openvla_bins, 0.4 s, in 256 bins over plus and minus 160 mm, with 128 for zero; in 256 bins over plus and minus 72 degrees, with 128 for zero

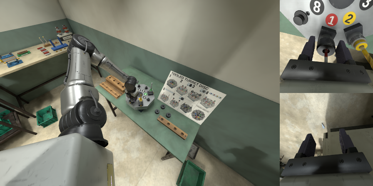R 261 567 18, 0 62 78, 80 47 -38, 61. L -63 39 775, 0 62 78, 83 43 -34, 53. Base. Head 75 52. Camera 768, 0 -62 -78

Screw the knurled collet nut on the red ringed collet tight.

128 128 128 128 128 128 164 127 128 128 128 76 63 144 128 128 128 128 128
